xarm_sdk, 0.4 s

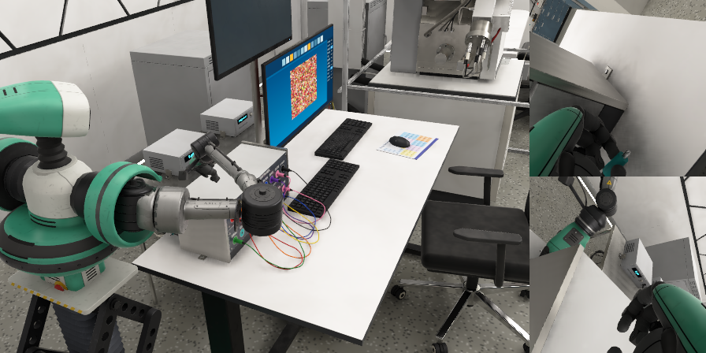R 444 -135 285, 46 -15 -87, 30 95 -1, 8, tips 18 31 106, 18 64 108, 7 44 74, -10 40 66, -21 39 60. L 450 60 16, 29 -5 -95, 20 98 1, 0, tips 17 -36 105, 18 -57 108, 6 -43 68, -9 -40 61, -21 -39 55. Base. Camera -668 -961 1031, 76 43 -48, 46 -88 -6
right.set_servo_cartesian([443.9, -135.4, 285.1, -179.2, 29.2, 163.1])
right.set_gripper_position(72)
right.move_thumb(17.9, 30.6, 106.5)
right.move_index(17.6, 63.7, 107.8)
right.move_middle(6.6, 43.7, 73.9)
right.move_ring(-9.9, 39.9, 66.1)
right.move_little(-21.1, 39.4, 59.5)
left.set_servo_cartesian([449.6, 60.4, 15.6, 179.4, 17.3, 168.5])
left.set_gripper_position(0)
left.move_thumb(17.5, -36.3, 105.5)
left.move_index(18.5, -57.2, 107.6)
left.move_middle(6.3, -43.4, 68.0)
left.move_ring(-9.4, -39.9, 60.6)
left.move_little(-20.6, -39.4, 54.7)
base.move(0.0, 0.0, 0.0)

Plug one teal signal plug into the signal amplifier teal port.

right.set_servo_cartesian([443.7, -135.3, 285.1, -179.2, 29.2, 163.1])
right.set_gripper_position(76)
right.move_thumb(17.9, 30.5, 106.5)
right.move_index(17.6, 64.1, 108.1)
right.move_middle(6.6, 43.7, 74.1)
right.move_ring(-10.0, 40.1, 65.6)
right.move_little(-21.7, 39.4, 59.6)
left.set_servo_cartesian([450.3, 60.7, 27.7, 179.4, 17.3, 168.5])
left.move_thumb(19.5, -48.3, 98.5)
left.move_index(21.4, -44.2, 99.6)
left.move_middle(6.3, -44.4, 63.2)
left.move_ring(-9.4, -41.0, 56.7)
left.move_little(-20.9, -40.6, 51.9)
base.move(-0.1, -0.1, 0.0)
